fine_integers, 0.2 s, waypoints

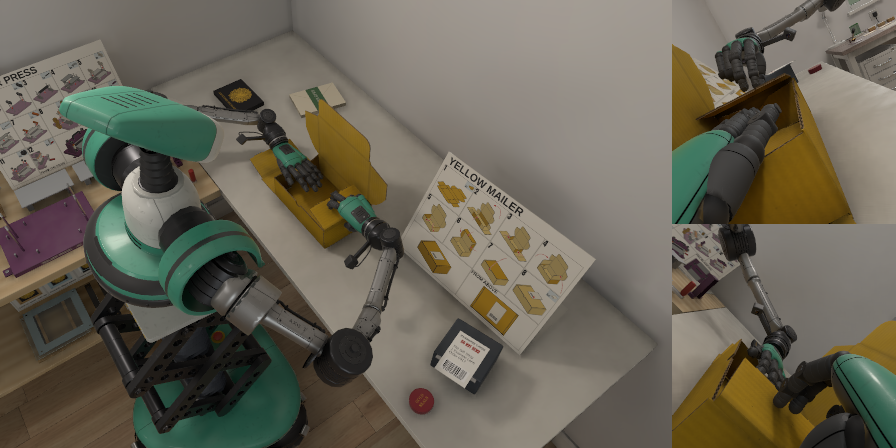R 451 -77 885, 12 62 -78, -11 79 61, 52, tips 15 14 124, 24 78 125, 6 83 125, -10 40 66, -21 39 60. L 429 130 807, -17 -50 -85, -11 87 -48, 27, tips 51 -106 74, 27 -143 97, 4 -153 102, -18 -145 98, -40 -124 84. Base. Camera -102 -839 2061, 35 50 -79, 81 -58 -1
45056,-7688,88504,-1029,28270,9722,5154,1510,1409,12438,2355,7838,12523,583,8288,12529,-996,3990,6615,-2126,3878,6010,42923,12974,80728,957,-28434,7517,2737,5125,-10583,7394,2674,-14332,9673,382,-15307,10196,-1752,-14457,9783,-4009,-12363,8413,0,0,0

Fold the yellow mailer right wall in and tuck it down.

45235,-7410,87876,-914,28871,7923,4536,1513,1493,12438,2356,7338,12523,583,7788,12529,-1054,4028,6693,-2059,3881,6033,42764,12995,79570,1084,-28074,7494,2793,5155,-10534,7395,2681,-14407,9585,386,-15253,10255,-1767,-14463,9825,-4038,-12264,8541,10,3,0
